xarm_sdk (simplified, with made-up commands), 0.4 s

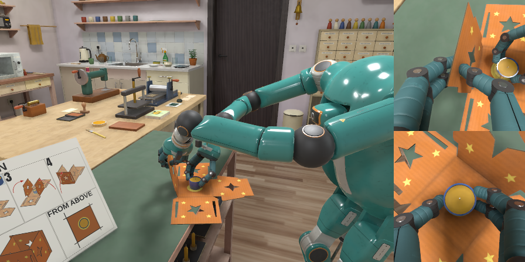R 588 -10 830, 46 41 -79, 67 -74 1, 38, tips 0 -28 146, 12 27 146, -12 28 146. L 677 30 920, 27 -59 -76, -96 -16 -22, 0, tips 0 7 144, 12 -7 147, -12 -5 146. Base. Camera 631 859 1319, -5 -94 -33, -100 5 0
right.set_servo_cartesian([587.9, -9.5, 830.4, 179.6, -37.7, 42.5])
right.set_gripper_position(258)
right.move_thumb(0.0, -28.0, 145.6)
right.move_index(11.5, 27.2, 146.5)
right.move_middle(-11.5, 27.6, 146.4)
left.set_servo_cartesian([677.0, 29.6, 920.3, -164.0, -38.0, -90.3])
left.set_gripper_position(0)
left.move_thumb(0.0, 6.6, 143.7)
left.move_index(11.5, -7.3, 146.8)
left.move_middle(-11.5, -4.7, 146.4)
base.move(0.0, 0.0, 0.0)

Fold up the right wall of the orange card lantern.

right.set_servo_cartesian([590.0, -6.5, 830.3, 179.6, -37.6, 42.5])
right.set_gripper_position(160)
right.move_thumb(0.0, -23.0, 144.6)
right.move_index(11.5, 23.2, 145.5)
right.move_middle(-11.5, 23.6, 145.4)
left.set_servo_cartesian([677.4, 29.6, 919.9, -163.8, -38.0, -90.4])
left.set_gripper_position(1)
left.move_thumb(0.0, -17.4, 129.7)
left.move_index(11.5, 21.2, 128.9)
left.move_middle(-11.5, 16.7, 134.1)
base.move(0.1, 0.2, 0.0)
